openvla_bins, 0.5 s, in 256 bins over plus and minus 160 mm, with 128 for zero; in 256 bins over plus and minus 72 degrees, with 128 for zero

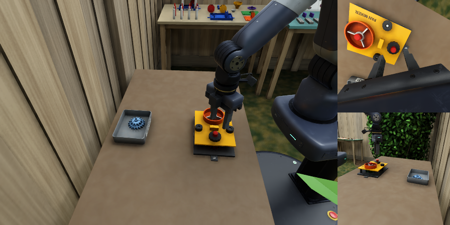R 167 25 727, 2 77 64, 55 53 -65, 47. Base. Camera 617, -2 -77 -64

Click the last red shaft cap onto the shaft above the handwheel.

140 101 107 128 142 140 255 128 128 128
